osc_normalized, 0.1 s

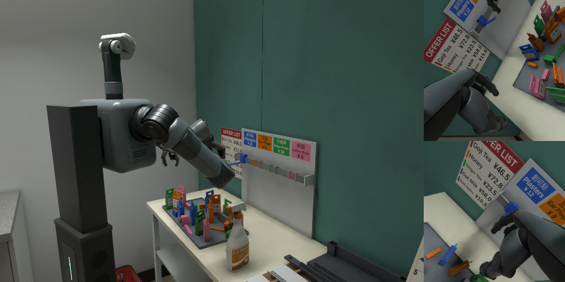R 557 -47 284, 1 -1 -100, 99 -15 1, 42, tips 17 6 123, 27 86 125, 6 44 75, -13 40 67. L 542 279 231, 13 11 -98, -70 71 -1, 28, tips 17 -16 124, 26 -76 125, 6 -44 75, -13 -40 66. Base. Camera -526 -975 667, 74 65 -18, 66 -75 -2

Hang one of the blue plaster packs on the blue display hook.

[0.024, 0.084, -0.065, 0.001, -0.008, -0.052, 0.12, 0.000, 0.000, 0.000, 0.000, 0.000, 0.000, 0.000, 0.000, 0.000, 0.000, 0.000, 0.000, 0.000, 0.000, 0.000, 0.000, 0.000, 0.000, 0.42, 0.000, 0.000, 0.000, 0.000, 0.000, 0.000, 0.000, 0.000, 0.000, 0.000, 0.000, 0.000, 0.000, 0.000, 0.000]
